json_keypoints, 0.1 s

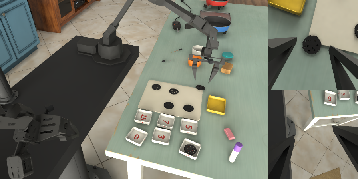R 230 -173 153, 30 50 -81, 91 11 40, 66. L 554 365 45, 3 -47 -88, -100 -7 0, 56. Camera 535 -461 635, -26 72 -64, 94 34 0
{"right": {"points": [194.7, -233.3, 250.6, 191.1, -177.7, 135.9, 269.5, -168.5, 170.3]}, "left": {"points": [550.8, 422.1, 150.9, 516.5, 362.5, 45.5, 592.3, 367.7, 45.3]}}

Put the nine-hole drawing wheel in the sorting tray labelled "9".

{"right": {"points": [194.7, -233.3, 250.4, 191.3, -177.5, 135.9, 269.6, -168.5, 170.3]}, "left": {"points": [551.0, 422.6, 134.8, 516.9, 362.2, 29.8, 592.7, 366.9, 29.8]}}
